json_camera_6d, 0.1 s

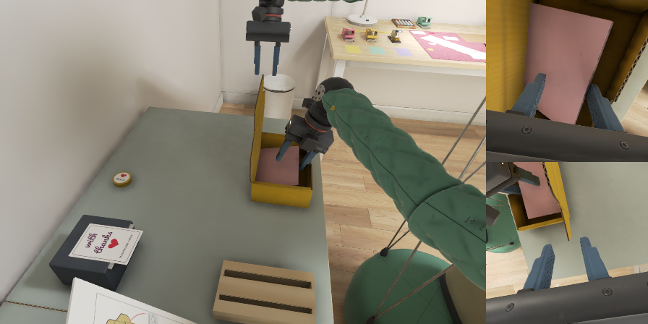R 62 -248 813, -4 92 38, -99 -9 12, 36. L 128 -4 801, -36 67 64, 92 36 14, 56. Base. Camera 1328, 2 -76 -65
{"right": {"position": [0.062, -0.248, 0.813], "rotation": [-0.150, 0.374, -0.915, -0.988, -0.092, 0.125], "gripper": 0.036}, "left": {"position": [0.128, -0.004, 0.801], "rotation": [0.141, -0.643, 0.753, 0.921, 0.364, 0.138], "gripper": 0.056}, "base": [0.000, 0.000, 0.000]}

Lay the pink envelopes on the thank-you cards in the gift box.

{"right": {"position": [0.062, -0.248, 0.814], "rotation": [-0.150, 0.374, -0.915, -0.988, -0.091, 0.125], "gripper": 0.036}, "left": {"position": [0.138, -0.023, 0.783], "rotation": [0.141, -0.647, 0.749, 0.924, 0.358, 0.136], "gripper": 0.047}, "base": [0.000, 0.000, 0.000]}
